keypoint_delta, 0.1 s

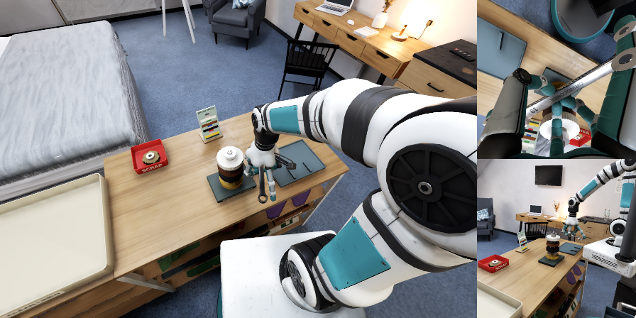R 77 607 390, 0 100 0, -100 0 2, 15, tips 0 -17 131, 109 -36 131, 8 12 131, -8 12 131, -110 -36 130. Base. Head -5 54. Camera 821, 0 81 59, 100 0 0

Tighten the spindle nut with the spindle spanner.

R469477481484500502514500495t500514488i501499499m497487491r503487491l500500500 B500500500 E501500
